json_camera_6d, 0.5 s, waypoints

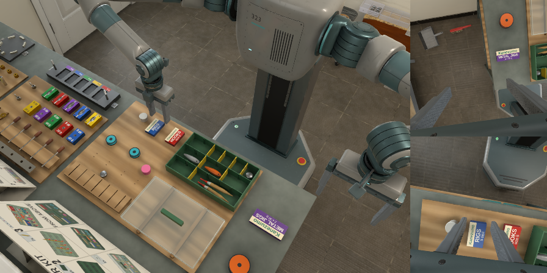R -166 -76 1286, 2 57 82, 84 44 -32, 56. L 344 164 850, 2 57 82, -82 -46 34, 128. Base. Camera 1053, -1 -57 -82
{"right": {"position": [-0.166, -0.076, 1.286], "rotation": [0.542, -0.696, 0.470, 0.840, 0.438, -0.320], "gripper": 0.056}, "left": {"position": [0.344, 0.164, 0.850], "rotation": [-0.574, 0.676, -0.462, -0.819, -0.464, 0.339], "gripper": 0.128}, "base": [0.000, 0.000, 0.000]}

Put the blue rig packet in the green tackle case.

{"right": {"position": [-0.167, -0.066, 1.299], "rotation": [0.541, -0.696, 0.472, 0.841, 0.437, -0.320], "gripper": 0.056}, "left": {"position": [0.344, 0.164, 0.850], "rotation": [-0.574, 0.675, -0.463, -0.819, -0.463, 0.340], "gripper": 0.128}, "base": [0.000, 0.000, 0.001]}
